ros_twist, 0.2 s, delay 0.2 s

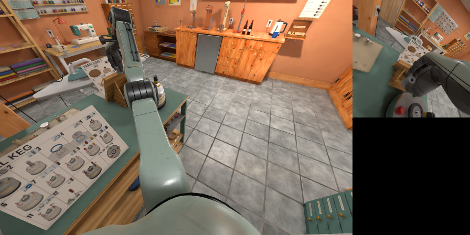R 637 591 344, 2 3 -100, 35 94 4, 20, tips 19 37 149, 31 76 150, 8 76 150, -13 52 67. Base. Head 21 45. Camera 106 30 637, 66 25 -71, 36 -93 0

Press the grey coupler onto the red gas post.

twist: {linear: {x: 0.096, y: -0.112, z: -0.160}, angular: {x: 0.00, y: -0.01, z: 0.12}}
gripper: {position: 0.005}
thumb: {thumb_x: 0.000, thumb_y: 0.000, thumb_z: 0.000}
index: {index_x: 0.000, index_y: 0.000, index_z: 0.000}
middle: {middle_x: 0.000, middle_y: 0.000, middle_z: 0.000}
ring: {ring_x: 0.000, ring_y: 0.000, ring_z: 0.000}
cmd_vel: {linear: {x: 0.000, y: 0.000}, angular: {z: 0.00}}
head: {pan: 0.00, tilt: 0.00}
